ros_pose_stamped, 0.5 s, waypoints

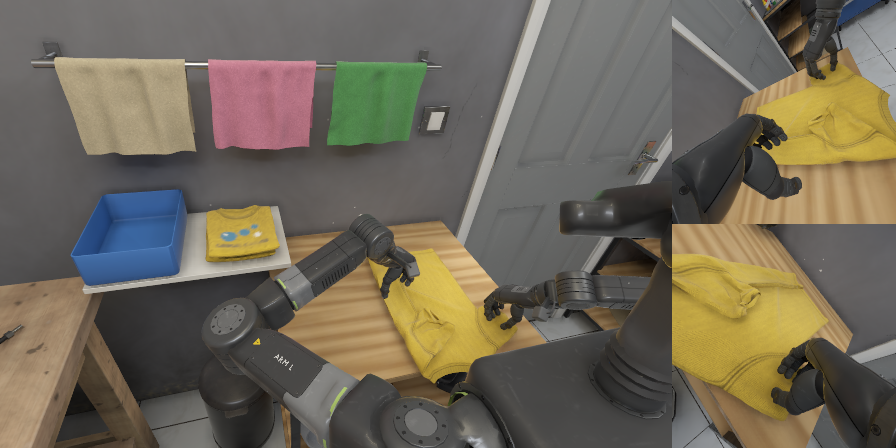R 377 -234 17, 0 0 -100, 91 42 0, 22, tips 16 29 124, 21 66 125, 5 66 125, -12 61 121, -27 63 109. L 452 44 121, 0 0 -100, -42 91 0, 60, tips 15 -9 124, 21 -84 125, 4 -84 125, -12 -84 121, -28 -87 109. Base. Camera -87 374 731, 78 -24 -58, -25 -97 6
right_pose: {position: {x: 0.3768, y: -0.2343, z: 0.0168}, orientation: {x: -0.538, y: -0.843, z: 0.001, w: 0.000}}
right_gripper: {position: 0.0220}
right_thumb: {thumb_x: 0.0159, thumb_y: 0.0288, thumb_z: 0.1240}
right_index: {index_x: 0.0207, index_y: 0.0660, index_z: 0.1250}
right_middle: {middle_x: 0.0045, middle_y: 0.0656, middle_z: 0.1252}
right_ring: {ring_x: -0.0121, ring_y: 0.0608, ring_z: 0.1214}
right_little: {little_x: -0.0272, little_y: 0.0626, little_z: 0.1090}
left_pose: {position: {x: 0.4524, y: 0.0437, z: 0.1206}, orientation: {x: 0.216, y: -0.976, z: 0.002, w: 0.000}}
left_gripper: {position: 0.0600}
left_thumb: {thumb_x: 0.0150, thumb_y: -0.0092, thumb_z: 0.1244}
left_index: {index_x: 0.0209, index_y: -0.0841, index_z: 0.1254}
left_middle: {middle_x: 0.0041, middle_y: -0.0843, middle_z: 0.1254}
left_ring: {ring_x: -0.0123, ring_y: -0.0843, ring_z: 0.1215}
left_little: {little_x: -0.0278, little_y: -0.0870, little_z: 0.1091}
base: {forward: 0.0000, left: 0.0000, turn_left: 0.000}

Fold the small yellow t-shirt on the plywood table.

right_pose: {position: {x: 0.4132, y: -0.2283, z: 0.0709}, orientation: {x: -0.457, y: -0.890, z: -0.002, w: -0.002}}
right_gripper: {position: 0.0307}
right_thumb: {thumb_x: 0.0150, thumb_y: 0.0241, thumb_z: 0.1241}
right_index: {index_x: 0.0208, index_y: 0.0695, index_z: 0.1250}
right_middle: {middle_x: 0.0039, middle_y: 0.0692, middle_z: 0.1252}
right_ring: {ring_x: -0.0121, ring_y: 0.0697, ring_z: 0.1214}
right_little: {little_x: -0.0272, little_y: 0.0715, little_z: 0.1090}
left_pose: {position: {x: 0.4272, y: -0.0012, z: 0.1194}, orientation: {x: 0.171, y: -0.985, z: 0.001, w: 0.001}}
left_gripper: {position: 0.0387}
left_thumb: {thumb_x: 0.0152, thumb_y: -0.0198, thumb_z: 0.1243}
left_index: {index_x: 0.0209, index_y: -0.0734, index_z: 0.1250}
left_middle: {middle_x: 0.0041, middle_y: -0.0737, middle_z: 0.1254}
left_ring: {ring_x: -0.0122, ring_y: -0.0740, ring_z: 0.1215}
left_little: {little_x: -0.0278, little_y: -0.0750, little_z: 0.1092}
